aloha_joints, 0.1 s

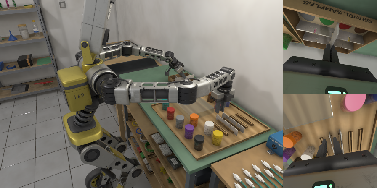R joints 92 41 -97 54 -86 87 -71, 572 -357 77, 0 0 -100, 99 -11 0, 21. L joints 90 13 -105 54 -104 48 -140, 692 75 65, 58 -12 -81, 20 98 0, 2. Torso joints 342. Base. Camera -177 -917 705, 40 76 -51, 87 -49 -5
[1.573, 0.222, -1.834, 0.949, -1.811, 0.832, -2.442, 0.02, 1.606, 0.714, -1.687, 0.943, -1.494, 1.513, -1.240, 0.19, 0.342, 0.000, 0.000, 0.000]

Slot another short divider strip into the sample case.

[1.564, 0.217, -1.837, 0.942, -1.816, 0.824, -2.439, 0.00, 1.606, 0.714, -1.687, 0.942, -1.494, 1.513, -1.241, 0.19, 0.342, 0.000, 0.000, 0.000]
